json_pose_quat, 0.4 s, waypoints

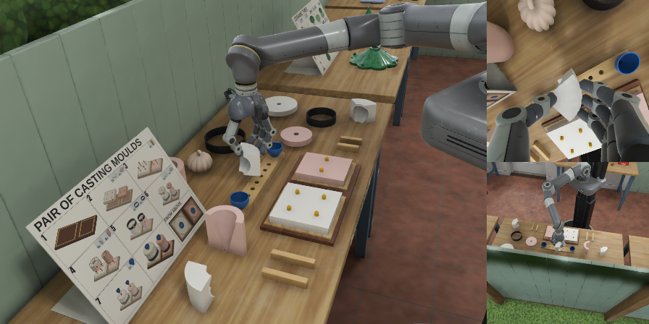R 653 226 955, 1 3 -100, -2 -100 -3, 43, tips 0 -32 175, 30 29 177, 0 34 179, -30 29 177. Base. Camera -278 832 1619, 71 -45 -54, -57 -82 -7
{"arm": {"position": [0.653, 0.226, 0.955], "rotation": [0.017, -1.000, 0.011, -0.003], "gripper": 0.043, "thumb": [0.000, -0.032, 0.175], "index": [0.030, 0.029, 0.177], "middle": [0.000, 0.034, 0.179], "ring": [-0.030, 0.029, 0.177]}, "base": [0.000, 0.000, 0.000]}

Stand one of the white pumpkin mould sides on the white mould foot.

{"arm": {"position": [0.625, 0.224, 0.966], "rotation": [0.016, -0.970, -0.244, 0.004], "gripper": 0.029, "thumb": [0.000, -0.022, 0.172], "index": [0.030, 0.026, 0.176], "middle": [0.000, 0.023, 0.176], "ring": [-0.030, 0.026, 0.176]}}
